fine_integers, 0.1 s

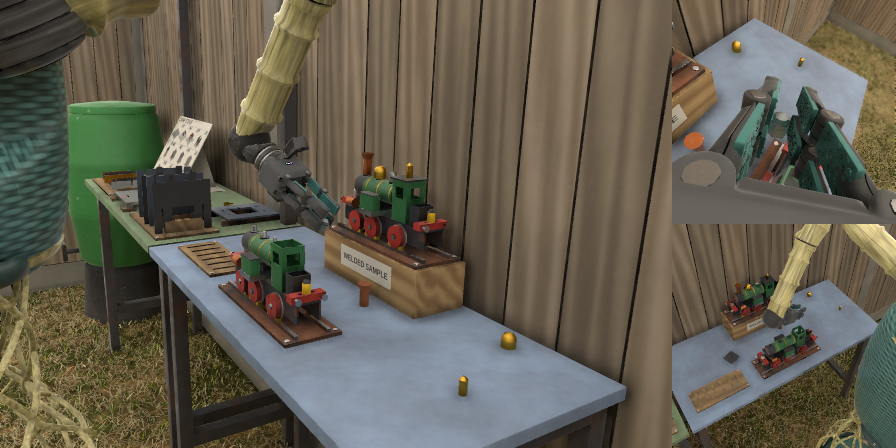R 606 -158 219, 5 -86 -50, -100 -5 -1, 19. Base. Camera -166 -903 484, 71 65 -26, 68 -73 2
60579,-15785,21941,16270,-15592,9457,1924,0,0,0

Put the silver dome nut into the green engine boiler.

60235,-14749,21987,16668,-14602,10304,1115,-3,1,-2
